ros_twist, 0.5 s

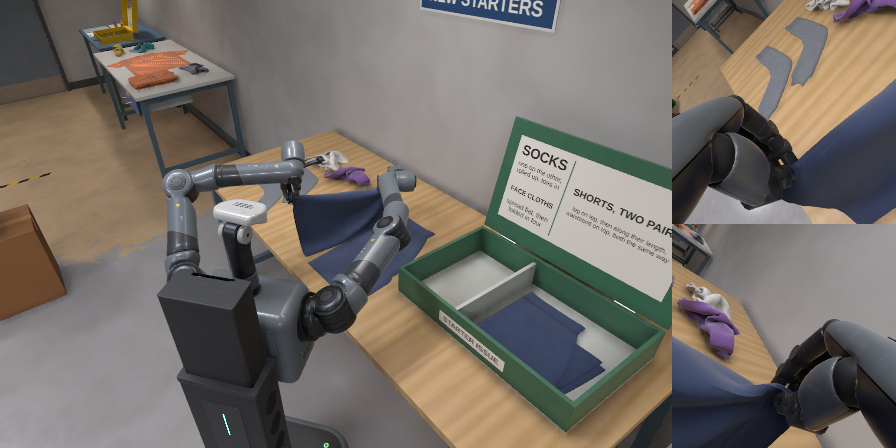R 876 -209 143, 46 17 -87, 82 29 49, 0, tips 15 44 121, 25 59 125, 6 60 125, -13 53 121. L 567 72 239, -7 -6 -100, -76 -65 9, 0, tips 17 -46 120, 25 -59 124, 6 -58 124, -13 -52 121. Base. Camera -734 -531 1076, 78 28 -56, 29 -95 -6

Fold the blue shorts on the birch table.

right_twist: {linear: {x: 0.009, y: 0.009, z: -0.024}, angular: {x: 0.00, y: 0.00, z: 0.00}}
right_gripper: {position: 0.000}
right_thumb: {thumb_x: 0.000, thumb_y: 0.000, thumb_z: 0.000}
right_index: {index_x: 0.000, index_y: 0.000, index_z: 0.000}
right_middle: {middle_x: 0.000, middle_y: 0.000, middle_z: 0.000}
right_ring: {ring_x: 0.000, ring_y: 0.000, ring_z: 0.000}
left_twist: {linear: {x: 0.016, y: 0.016, z: -0.032}, angular: {x: 0.00, y: 0.00, z: 0.00}}
left_gripper: {position: 0.000}
left_thumb: {thumb_x: 0.000, thumb_y: 0.000, thumb_z: 0.000}
left_index: {index_x: 0.000, index_y: 0.000, index_z: 0.000}
left_middle: {middle_x: 0.000, middle_y: 0.000, middle_z: 0.000}
left_ring: {ring_x: 0.000, ring_y: 0.000, ring_z: 0.000}
cmd_vel: {linear: {x: 0.000, y: 0.000}, angular: {z: 0.000}}
